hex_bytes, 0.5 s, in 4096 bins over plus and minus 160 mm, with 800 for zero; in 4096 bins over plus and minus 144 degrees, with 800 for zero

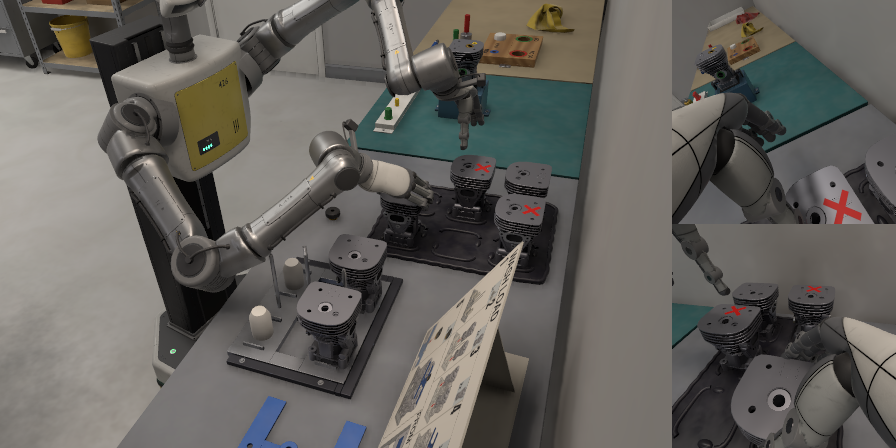R 101 758 1131, 22 80 56, 92 1 -38, 91, tips 10 -3 133, 25 104 135, 7 105 135, -11 105 131. L 271 685 1256, 22 97 -10, -37 -1 -93, 104, tips 9 9 133, 25 -110 136, 7 -111 136, -11 -112 132. Base. Camera 885, -4 59 80, 100 6 0

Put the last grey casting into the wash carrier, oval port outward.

86480777880080080044D800800800800800800800800800800800800800800800800800800000800800800800800800800800800800800800800800800
